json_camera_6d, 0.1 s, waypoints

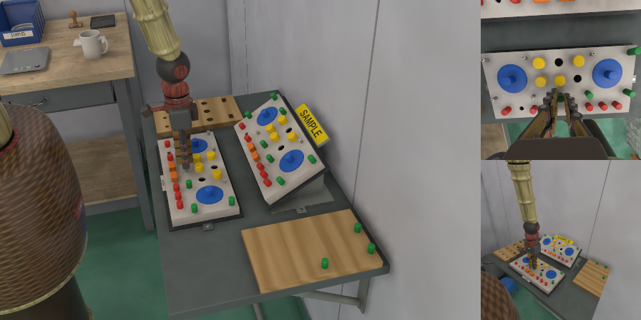R -150 0 1313, 4 81 59, 22 57 -79, 13. Base. Camera 848, -4 -80 -60
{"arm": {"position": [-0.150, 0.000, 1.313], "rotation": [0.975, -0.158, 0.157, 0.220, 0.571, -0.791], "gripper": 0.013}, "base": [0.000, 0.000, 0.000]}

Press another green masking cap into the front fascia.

{"arm": {"position": [-0.149, 0.019, 1.327], "rotation": [0.975, -0.159, 0.156, 0.219, 0.571, -0.791], "gripper": 0.000}, "base": [0.000, 0.000, 0.000]}
